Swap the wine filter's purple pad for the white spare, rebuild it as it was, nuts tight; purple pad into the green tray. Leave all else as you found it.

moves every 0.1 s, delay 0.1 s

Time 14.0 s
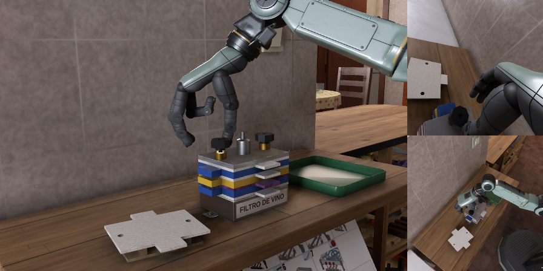C511 R497535434500600500401500514048t515519649i531587650m508586649r486548579e599503391

R490500484t504508499
R497501480t507505500
R506503481t509500500
R513503484t508494501
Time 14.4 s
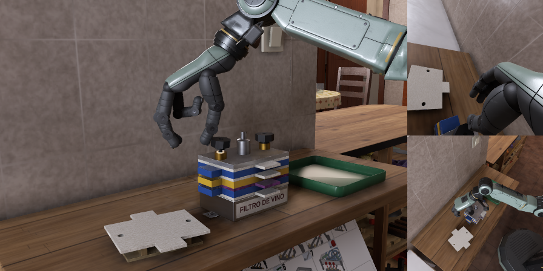C511 R493535427500600500401500513032t515535647i531587650m508586649r486548579e596502390

R518503492t505490502
R521502500t501489502
R523501508t498490502
R523500514t495493501
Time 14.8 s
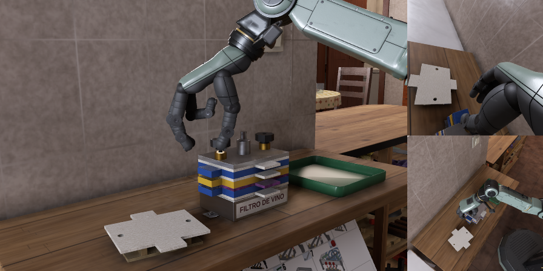C511 R501535425500600500401500514043t525524649i531587650m508586649r486548579e604505387

R515500510t495497500
R506501503t497502500
hold
Rt499504500
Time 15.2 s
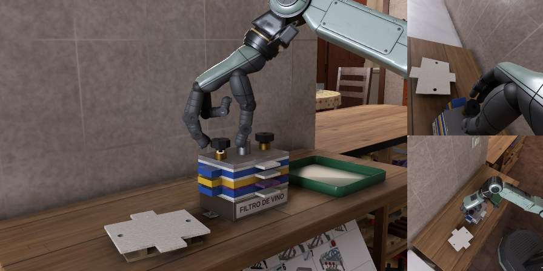C511 R505535427500600500401500514044t520523649i531587650m508586649r486548579e606506387

hold
Rt500505499i500496500m500496500
Rt500506499i500493500m500493500
R500499500500499500500i500490501m500491501
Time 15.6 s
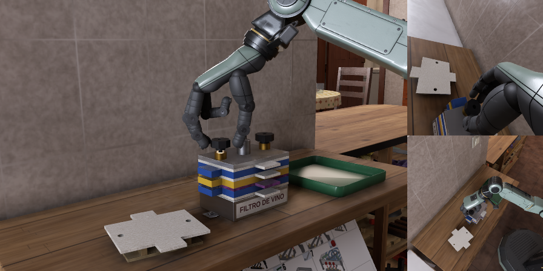C511 R505535427500600500401500514037t520528649i531585650m508584649r486548579e606506387

Rt500503500i500496500m500496500
Rt500498500i500496500m501500500
R501500500500498500500t501511498i499495498m500495498r500500499
R501500500500486500500t502525493i499489497m499488496r500500497
